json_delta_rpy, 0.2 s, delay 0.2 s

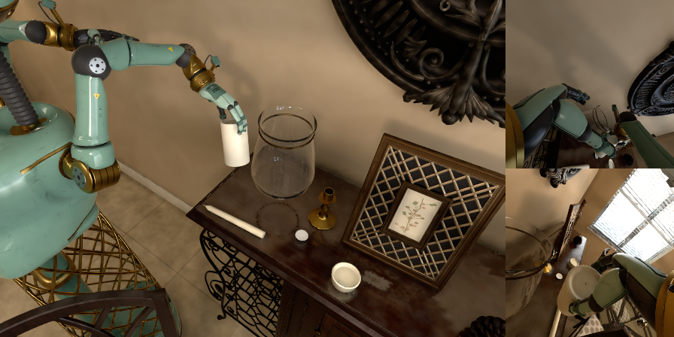R 381 -333 307, 9 -22 -97, -21 -96 20, 59, tips 13 3 105, 17 74 105, 3 74 105. L 323 -25 458, 9 -100 -3, -94 -9 32, 81, tips 13 10 103, 18 -89 104, 3 -89 105. Camera -139 -765 828, 57 41 -71, 59 -81 1

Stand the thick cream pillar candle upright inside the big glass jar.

{"right": {"position": {"x": 23.4, "y": -11.7, "z": 28.8}, "rotation": {"roll": 1.9, "pitch": -0.4, "yaw": 7.4}, "grip": 0.54}, "left": {"position": {"x": -0.2, "y": -0.4, "z": 0.1}}}
